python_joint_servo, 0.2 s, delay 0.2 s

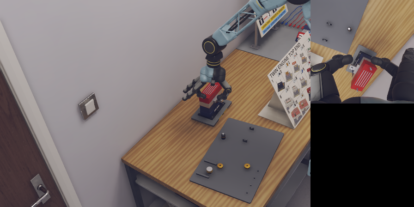R joints 14 38 18 102 -3 41 -30, 733 46 181, 0 16 -99, 84 54 9, 47, tips 0 -37 160, 30 121 160, 0 34 160, -30 124 157. Torso joints 557. Camera -174 1180 1424, 58 -50 -65, -73 -66 -14
arm.servo_j([0.238, 0.666, 0.321, 1.774, -0.049, 0.720, -0.520])
arm.gripper.move(0.047)
arm.move_thumb(0.000, -0.037, 0.160)
arm.move_index(0.030, 0.121, 0.160)
arm.move_middle(0.000, 0.034, 0.160)
arm.move_ring(-0.030, 0.124, 0.157)
torso.move(0.557)

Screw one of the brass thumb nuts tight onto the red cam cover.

arm.servo_j([0.179, 0.616, 0.405, 1.942, -0.206, 0.614, -0.745])
arm.gripper.move(0.048)
arm.move_thumb(0.000, -0.037, 0.158)
arm.move_index(0.030, 0.125, 0.157)
arm.move_middle(0.000, 0.035, 0.160)
arm.move_ring(-0.030, 0.125, 0.157)
